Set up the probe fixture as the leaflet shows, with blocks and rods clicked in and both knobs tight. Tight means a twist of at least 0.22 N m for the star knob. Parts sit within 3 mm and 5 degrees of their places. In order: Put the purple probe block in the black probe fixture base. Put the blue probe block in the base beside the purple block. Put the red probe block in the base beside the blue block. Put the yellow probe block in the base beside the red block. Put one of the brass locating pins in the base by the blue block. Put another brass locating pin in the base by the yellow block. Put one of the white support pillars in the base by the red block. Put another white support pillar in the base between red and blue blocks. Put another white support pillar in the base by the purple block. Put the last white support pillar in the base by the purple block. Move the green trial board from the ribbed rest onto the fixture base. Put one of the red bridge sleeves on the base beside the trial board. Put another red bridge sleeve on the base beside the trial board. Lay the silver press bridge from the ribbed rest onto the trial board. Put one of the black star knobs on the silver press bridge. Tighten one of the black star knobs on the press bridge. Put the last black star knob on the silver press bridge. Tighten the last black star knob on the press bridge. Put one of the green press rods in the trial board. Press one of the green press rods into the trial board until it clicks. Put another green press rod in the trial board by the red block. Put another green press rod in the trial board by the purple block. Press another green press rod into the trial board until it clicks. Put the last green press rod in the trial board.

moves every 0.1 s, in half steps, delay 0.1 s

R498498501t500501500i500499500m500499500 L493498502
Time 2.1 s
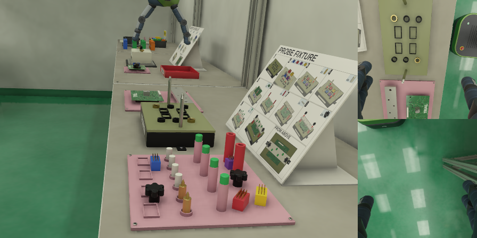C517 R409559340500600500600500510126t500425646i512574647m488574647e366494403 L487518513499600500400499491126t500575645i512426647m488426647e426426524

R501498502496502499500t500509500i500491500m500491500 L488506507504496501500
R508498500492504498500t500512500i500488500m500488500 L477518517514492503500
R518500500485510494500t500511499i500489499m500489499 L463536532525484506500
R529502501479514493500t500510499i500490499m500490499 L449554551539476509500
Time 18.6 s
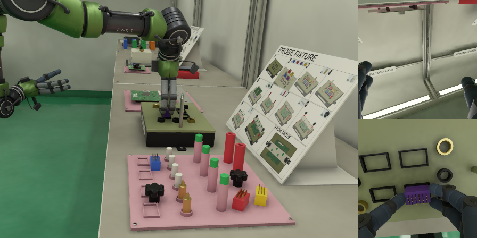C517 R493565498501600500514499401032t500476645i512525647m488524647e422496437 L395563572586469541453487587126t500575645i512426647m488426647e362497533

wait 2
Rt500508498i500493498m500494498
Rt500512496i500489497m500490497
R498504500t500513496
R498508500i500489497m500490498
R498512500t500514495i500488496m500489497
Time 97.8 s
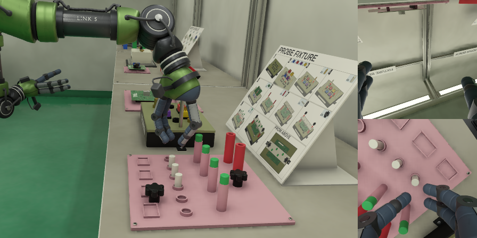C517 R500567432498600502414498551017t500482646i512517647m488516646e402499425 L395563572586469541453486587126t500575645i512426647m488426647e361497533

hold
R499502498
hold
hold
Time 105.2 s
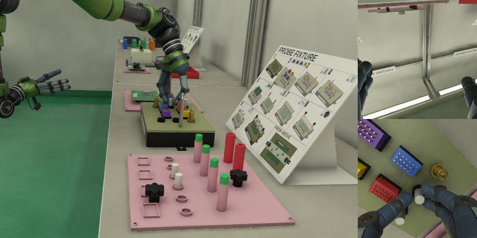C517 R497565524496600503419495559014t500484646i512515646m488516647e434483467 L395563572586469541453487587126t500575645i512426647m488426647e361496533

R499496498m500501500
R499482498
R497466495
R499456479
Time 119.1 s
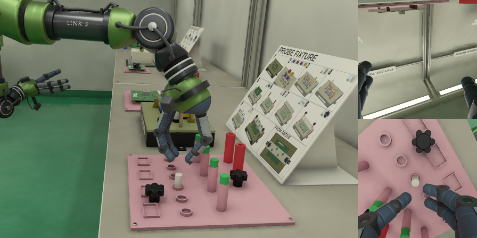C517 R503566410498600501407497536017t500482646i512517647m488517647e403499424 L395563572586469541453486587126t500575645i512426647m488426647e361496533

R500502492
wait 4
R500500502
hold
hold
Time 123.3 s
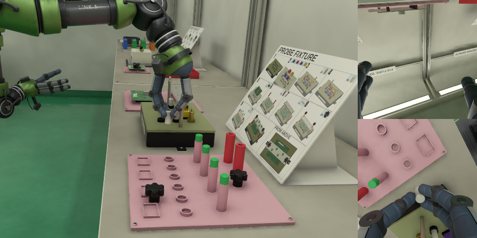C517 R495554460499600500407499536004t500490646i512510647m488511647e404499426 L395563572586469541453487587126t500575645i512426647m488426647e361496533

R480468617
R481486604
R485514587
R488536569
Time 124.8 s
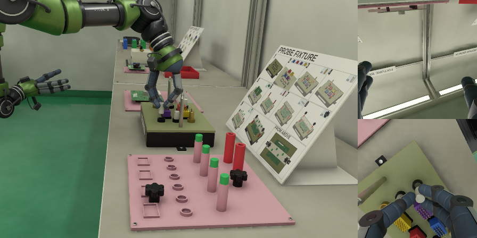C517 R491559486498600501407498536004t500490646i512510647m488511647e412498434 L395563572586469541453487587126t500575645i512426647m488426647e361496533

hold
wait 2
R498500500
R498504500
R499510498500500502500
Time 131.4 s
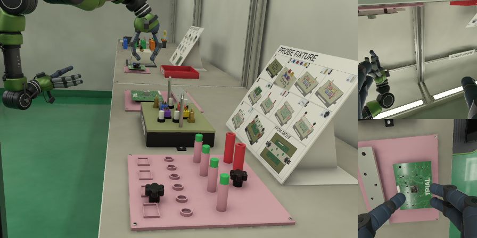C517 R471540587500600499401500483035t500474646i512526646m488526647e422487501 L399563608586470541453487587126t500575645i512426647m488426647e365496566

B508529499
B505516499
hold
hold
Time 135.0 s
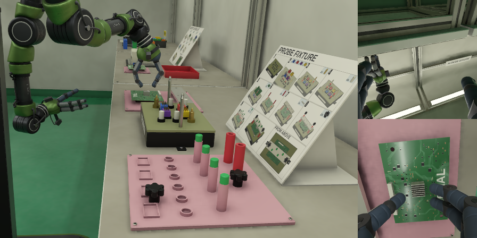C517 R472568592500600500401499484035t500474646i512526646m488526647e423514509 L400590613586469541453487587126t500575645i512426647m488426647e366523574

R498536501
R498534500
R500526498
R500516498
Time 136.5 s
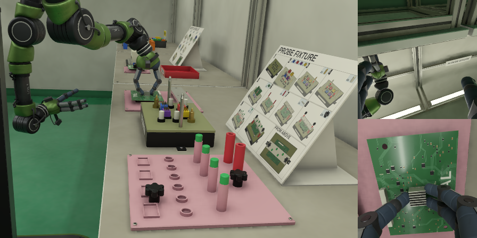C517 R471574593500600500401500484021t500481646i512518647m488518647e423513509 L400590613586469541453487587126t500575645i512426647m488426647e366523574

Rt500516494i500491496m500489496
hold
R499490496t500514495
R500476490
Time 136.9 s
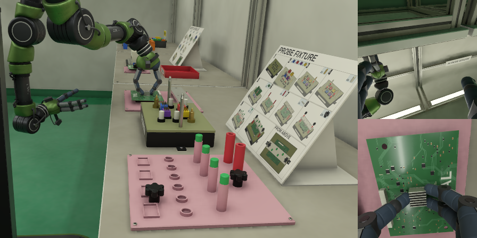C517 R471574593500600500401500484019t500483645i512519646m488518647e423513509 L400590613586469541453487587126t500575645i512426647m488426647e366523574

R506460475t500513495
R513444454
R519432430
R522420415
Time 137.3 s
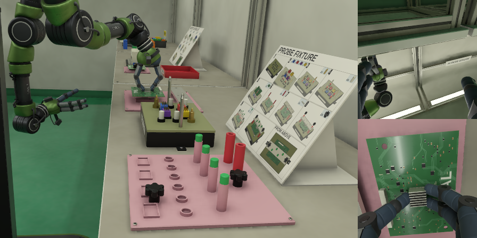C517 R473567588500600500401500484019t500483645i512519646m488518647e423516504 L400590613586469541453487587126t500575645i512426647m488426647e366523574

R527414406
R527412404
R528412402
R528412402 L500500500
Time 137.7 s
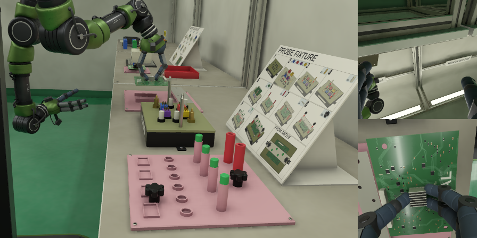C517 R478553573500600501401500484019t500483645i512519646m488518647e422520495 L400590612586469541453487587126t500575645i512426647m488426647e366523574

R529422398
R532442391
R534464385
R536482377
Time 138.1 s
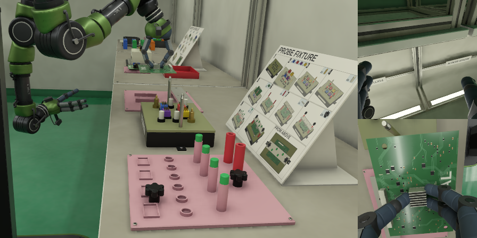C517 R483541555500600500401500484019t500483645i512519646m488518647e422522487 L400590613586469541453487587126t500575645i512426647m488426647e366523574

R537492373500502498500
R539496372
R537498371
R536500375498500500500
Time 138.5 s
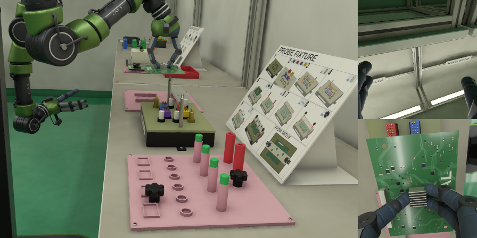C517 R490539534500600501401500484019t500483645i512519646m488518647e418525476 L400590613586469541453486587126t500575645i512426647m488426647e366523574

R534506385
R530518400
R524536417
R518558432
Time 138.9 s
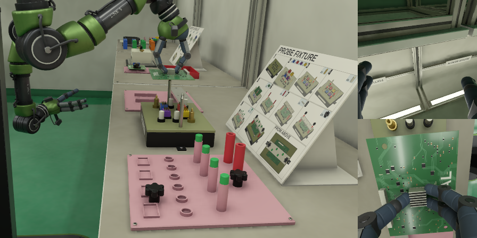C517 R496541515500600500401500484019t500483645i512519646m488518647e414526470 L400590613586469541453486587126t500575645i512426647m488426647e366523574

R513566447
R509560463
R506542477
R503522488
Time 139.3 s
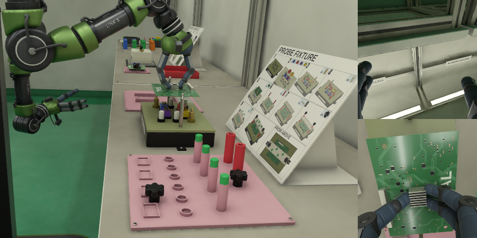C517 R498552507500600500401500484019t500483645i512519646m488518647e409526467 L400590613586469541453486587126t500575645i512426647m488426647e366523574

hold
hold
hold
hold
hold
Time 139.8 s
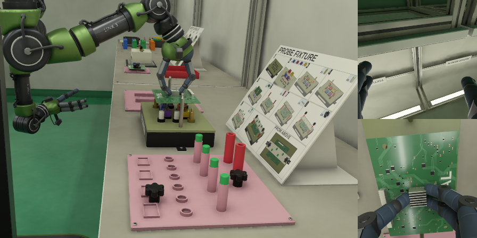C517 R499554506500600500401500484019t500483645i512519646m488518647e408526466 L400590613586469541453486587126t500575645i512426647m488426647e366523574

R500500500
R500504500
R502508500
R500508500501500502500
R500508500
R502508500500498502500
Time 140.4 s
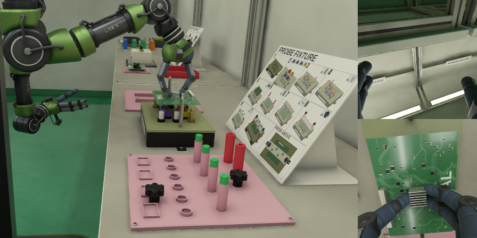C517 R499555506500600500401500484019t500483645i512519646m488518647e409526467 L400590613586469541453486587126t500575645i512426647m488426647e366523574

R502510500500498502500
R500510500
R498510500
R498510500
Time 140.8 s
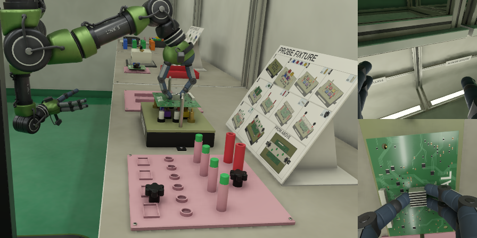C517 R499557506498600500401498483019t500483645i512519646m488518647e409526467 L400590613586469541453486587126t500575645i512426647m488426647e366523574

R498510500
R498512500
R498512500
R500512500
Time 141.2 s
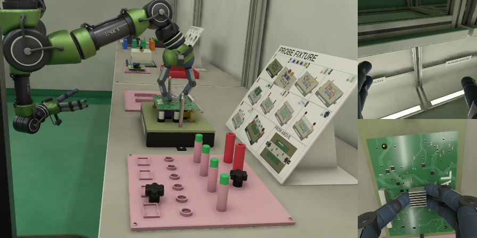C517 R499559506498600500401498483019t500483645i512519646m488518647e408526466 L400590613586469541453486587126t500575645i512426647m488426647e366523574

R500508500
hold
hold
Rt500509497i500492498m500491497
Rt500503499i500497499m500497499
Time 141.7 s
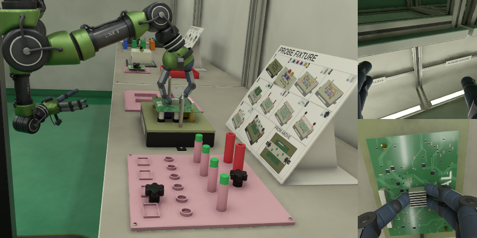C517 R499560506498600500401498483021t500481646i512520647m488520647e408526466 L400590613586469541453487587126t500575645i512426647m488426647e366523574

Rt500499500i500501500m500501500
Rt500498500i500502500m500502500
Rt500497500i500503500m500503500
Rt500496500i500504500m500504500
Rt500492500i500506500m500505500
Rt500491500i500503500
Rt500492500
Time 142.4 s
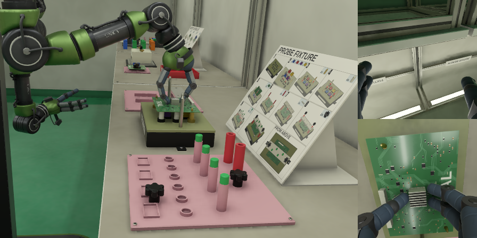C517 R499560506498600500401499483031t500476645i512525647m488524647e408526466 L400590613586469541453487587126t500575645i512426647m488426647e366523574

Rt500495500
R500498500
R500484500m500499499
R501468496t500505499i500496499m500496499
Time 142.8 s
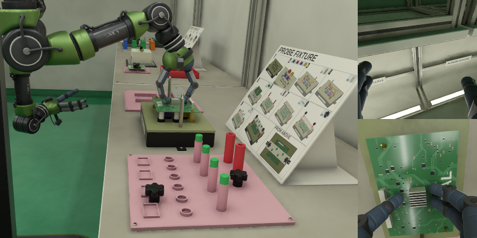C517 R499560506498600500401498483038t500470645i512525647m488525647e408526466 L400590613586469541453487587126t500575645i512426647m488426647e366523574

R508458483500502500500t500511498i500492498m500492498
R516458467500506500500t500502500i500501500m500501500
R530458443500514500500
R541456421500520500500m500505501
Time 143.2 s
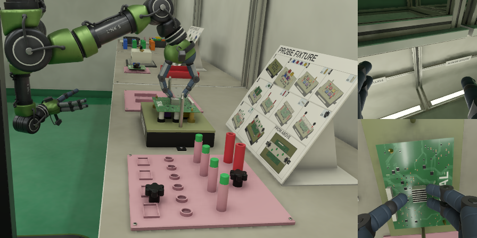C517 R501554503498600500401499485029t500476644i512522646m488522646e411526467 L400590613586469541453487587126t500575645i512426647m488426647e366523574

R551450405500526500500
R556452396500530500500
R557464392498534500500
R557484390498538500500
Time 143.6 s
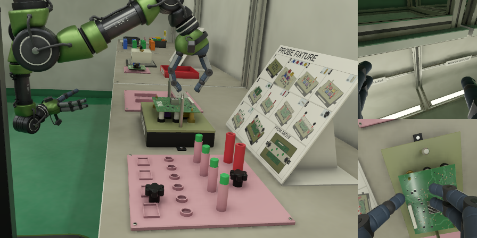C517 R511545485498600501400498503035t500473645i512525646m488525646e418525468 L400590613586469541453486587126t500575645i512426647m488426647e366523574

R559508391499540498500
R559528391499540498500
R557542390499538498500
R557546392498536500500
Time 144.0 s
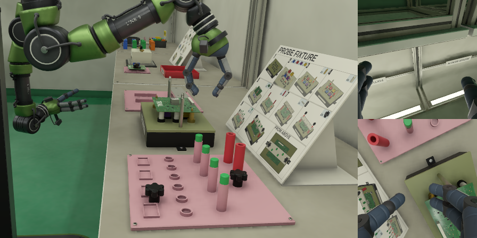C517 R520547469499600501403499524035t500473645i512525646m488525647e425524466 L400590613586469541453486587126t500575645i512426647m488426647e366523574

R553546398498530500500
R549542407497524497500
R539534425497518497500
R527524447499512498500
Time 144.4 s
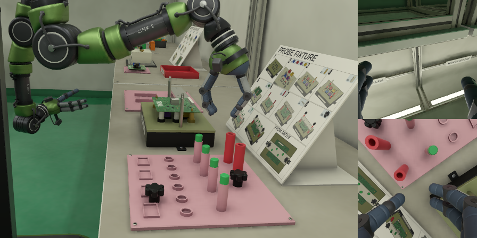C517 R530555452499600501408499540035t500473645i512525646m488525647e432523463 L400590612586469541453486587126t500575645i512426647m488426647e366523574

R515512471
R505506487
hold
hold
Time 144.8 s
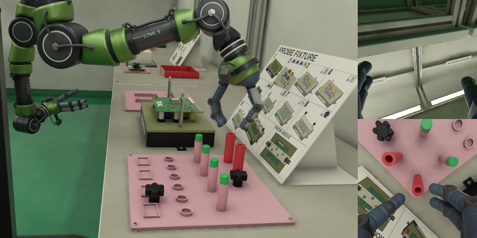C517 R533558446500600501410500544035t500473645i512525646m488525647e434522462 L400590612586469541453486587126t500575645i512426647m488426647e366523574

hold
hold
hold
R498498501
hold
hold
R498498501
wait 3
R500508500t500504500i500496500m500495500
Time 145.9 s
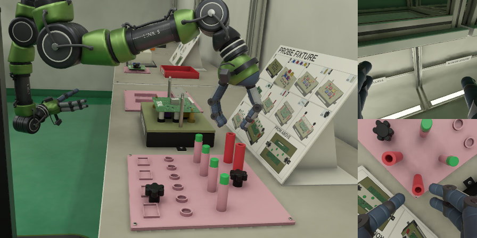C517 R533558447500600500410500544035t500473645i512525646m488525647e434522462 L400590612586469541453486587126t500575645i512426647m488426647e366523574

R500520502
R500530502498500500500i500496500
R498534501t500501500i500499500m500499500
R498530500t500504499i500496499m500496499
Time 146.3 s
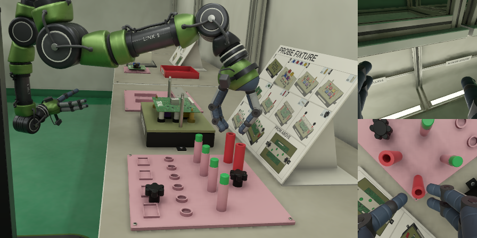C517 R533562447500600500410500544027t500477645i512521646m488521646e433522463 L400590612586469541453486587126t500575645i512426647m488426647e366523574

R498526500t500501500i500499500m500499500
Rt500505499i500496499m500495499
Rt500500501i500500501m500499500
Rt500505499i500496499m500496499
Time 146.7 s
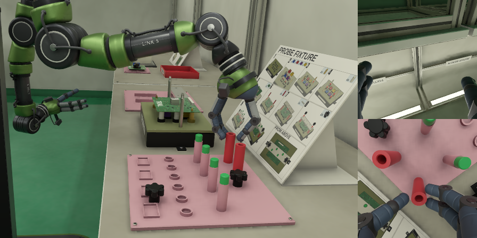C517 R533565447500600500410500544021t500480644i512519646m488517646e432522463 L400590612586469541453486587126t500575645i512426647m488426647e366523574

Rt500498501i500502501m500503501
hold
hold
Rt500504500i500495500m500495500
Rt500504500i500495500m500495500
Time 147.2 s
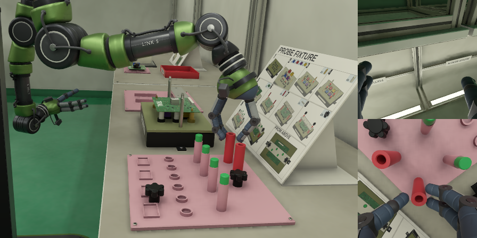C517 R533565447500600500410500544019t500481645i512518647m488517647e432522463 L400590612586469541453486587126t500575645i512426647m488426647e366523574

Rt500504500i500495500m500495500
Rt500504500i500495500m500495500
Rt500502500i500495500m500495500
Rt500501500i500499500m500499500
Rt500504499i500497499m500498499
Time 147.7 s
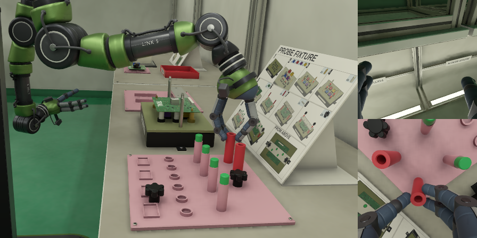C517 R533565447500600500410500544014t500483646i512514647m488513647e432522463 L400590612586469541453486587126t500575645i512426647m488426647e366523574

R498500500t500506498i500496498m500496498
R498490500
R498474500t500506498i500495498m500495498
R493460511
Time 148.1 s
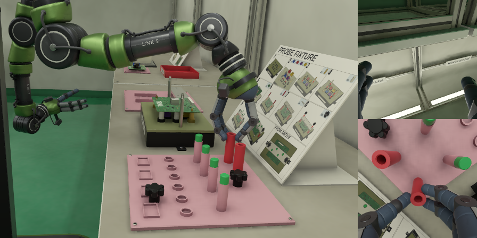C517 R533565447500600500410500544013t500484645i512514647m488513647e432522463 L400590612586469541453486587126t500575645i512426647m488426647e366523574

R485456529
R474454557500498500500
R463452584500496500500
R455448602
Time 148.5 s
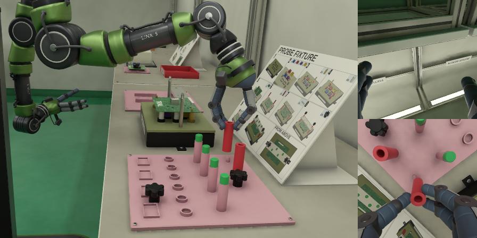C517 R530558453500600500410501543013t500484645i512514647m488513647e430523465 L400590612586469541453486587126t500575645i512426647m488426647e366523574

R451446612502494500500
R450444614502494500500
R450442615501492502500
R448446615501492502500
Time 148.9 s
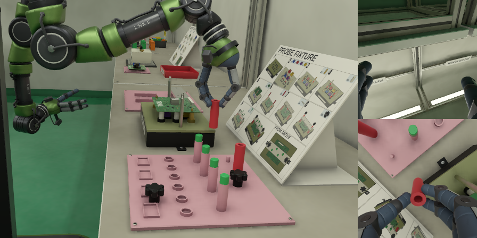C517 R522548471501600500408501540013t500484645i512514647m488513647e426524468 L400590613586469541453486587126t500575645i512426647m488426647e366523574

R449448617501492502500
R447454619502492500500
R448458621500492500500
R446462623500492500500
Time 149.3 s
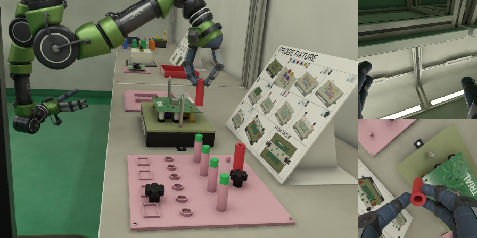C517 R514540492501600500407501536013t500484645i512514647m488513647e425524473 L400590613586469541453486587126t500575645i512426647m488426647e366523574

R446464623501492502500
R446466623501492502500
R446466623502492500500
R449466619502492500500
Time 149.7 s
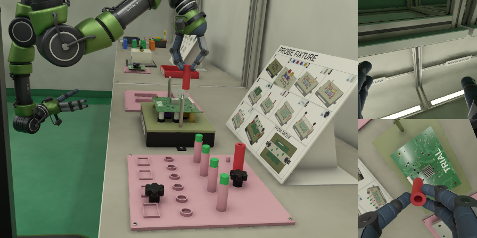C517 R504533515500600500405501531013t500484645i512514647m488513647e426523479 L400590613586469541453487587126t500575645i512426647m488426647e366523574

R450468614
R456474598501496502500
R465484576
R476492548500498500500
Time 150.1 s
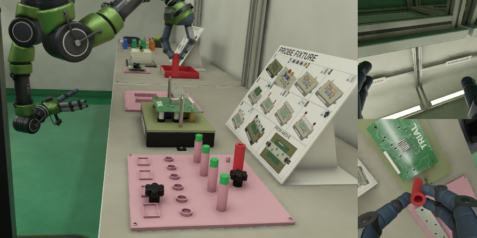C517 R496529533500600500404500528013t500484645i512514647m488513647e428521487 L400590613586469541453487587126t500575645i512426647m488426647e366523574

R488496524
hold
R498498500502500500500
hold
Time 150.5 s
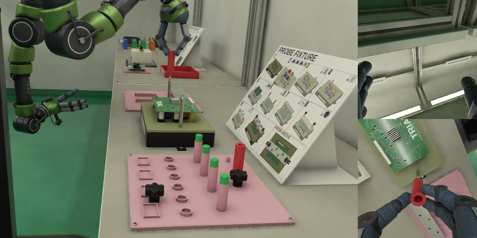C517 R495529536500600500404500528013t500484645i512514647m488513647e428520489 L400590613586469541453487587126t500575645i512426647m488426647e366523574

hold
hold
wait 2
R499500496
hold
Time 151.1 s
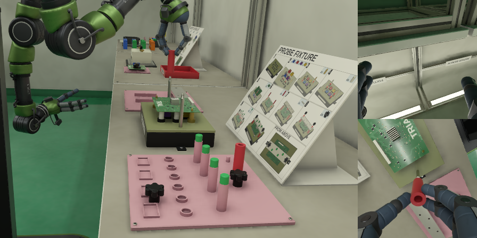C517 R495528536500600500404500528013t500484645i512514647m488513647e428520489 L400590613586469541453487587126t500575645i512426647m488426647e366523574

hold
hold
R496504499498500500500
R496512501
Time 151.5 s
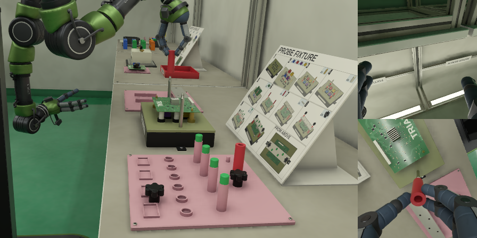C517 R495529536500600500404500528013t500484645i512514647m488513647e428521489 L400590613586469541453487587126t500575645i512426647m488426647e366523574

R496518501
R498518500498500500500
R500518500
R500520500
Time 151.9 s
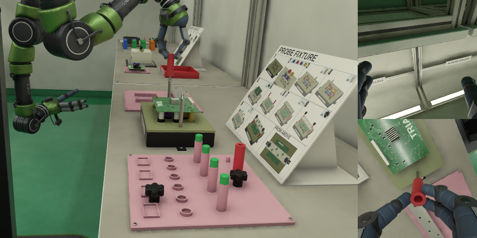C517 R494532536500600499404501528013t500484645i512514647m488513647e427521488 L400590613586469541453487587126t500575645i512426647m488426647e366523574

R498530500
R499542498
R499560498
R499572498
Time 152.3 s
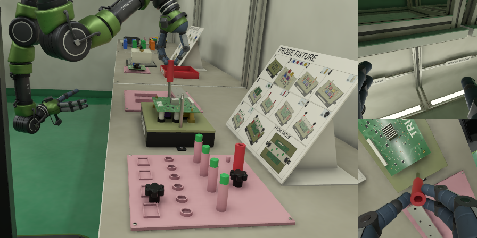C517 R495540536500600499404501528013t500484645i512514647m488513647e425522486 L400590613586469541453487587126t500575645i512426647m488426647e366523574

R499578498
R499576498
R499562498
R499544498
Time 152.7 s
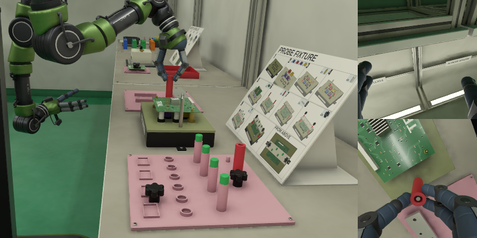C517 R495552536500600499404500528013t500484645i512514647m488513647e422523482 L400590613586469541453487587126t500575645i512426647m488426647e366523574

R498526500
hold
hold
hold
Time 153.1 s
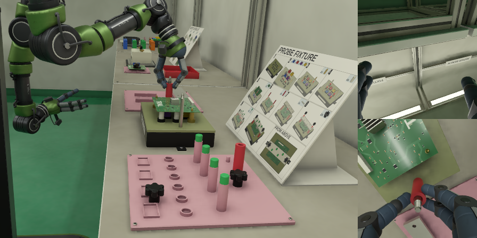C517 R494555536500600499404501528015t500483646i512515647m488514647e421524481 L400590613586469541453487587126t500575645i512426647m488426647e366523574

Rt500505498i500496499m500497499
Rt500502500i500499500m500499500
Rt500499500i500501500m500501500
Rt500498500i500502500m500502500
R499500498t500496500i500503500m500503500
Rt500496500i500504500m500504500
Rt500496500i500505500m500505500
Rt500498500i500503500
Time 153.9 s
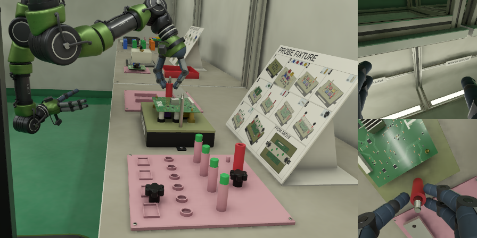C517 R494555536500600499404501528022t500479646i512519647m488518647e421524481 L400590613586469541453487587126t500575645i512426647m488426647e366523574

hold
hold
R499496498
R499480498
R499462498
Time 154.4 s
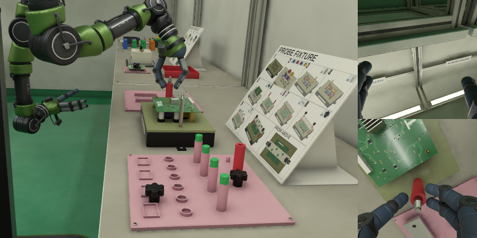C517 R494554536500600499404501528025t500478646i512520647m488520647e421524481 L400590613586469541453487587126t500575645i512426647m488426647e366523574

R503444488
R508436473
R517444453500502500500
R525460432
